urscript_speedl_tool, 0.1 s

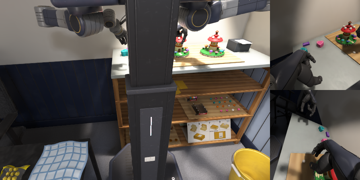R 271 297 987, 0 100 -3, -92 1 40, 24, tips 15 27 124, 24 66 126, 6 66 126, -10 40 66, -21 39 59. L -29 301 938, 43 90 0, 0 0 -100, 32, tips 15 -14 125, 15 -80 126, 7 -43 74, -10 -40 66, -22 -39 60. Base. Camera 1303, -2 55 83, 100 3 0

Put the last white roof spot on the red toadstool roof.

speedl(in_tool([-0.005, 0.003, 0.000, 0.00, 0.00, 0.00]), a=5) # right
rq_move(192) # right
set_thumb([0.000, 0.000, 0.000]) # right
set_index([0.000, 0.000, 0.000]) # right
set_middle([0.000, 0.000, 0.000]) # right
set_ring([0.000, 0.000, 0.000]) # right
set_little([0.000, 0.000, 0.000]) # right
speedl(in_tool([0.000, 0.000, 0.000, 0.00, 0.00, 0.00]), a=5) # left
rq_move(169) # left
set_thumb([0.000, 0.000, 0.000]) # left
set_index([0.000, 0.000, 0.000]) # left
set_middle([0.000, 0.000, 0.000]) # left
set_ring([0.000, 0.000, 0.000]) # left
set_little([0.000, 0.000, 0.000]) # left
set_base([0.000, 0.000, 0.00])
